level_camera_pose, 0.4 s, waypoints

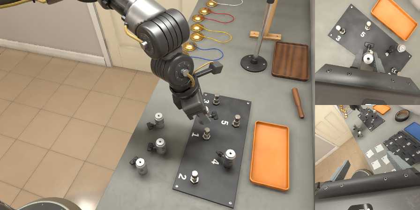R -249 400 -34, 38 64 67, 76 19 -62, 110. L 82 561 423, 40 92 3, 9 -1 -100, 27. Camera 658, -7 77 64, 100 9 0
R438600242538564567576519438110 L520640356540592503509499400027

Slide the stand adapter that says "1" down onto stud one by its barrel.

L523643351540592503509499400016
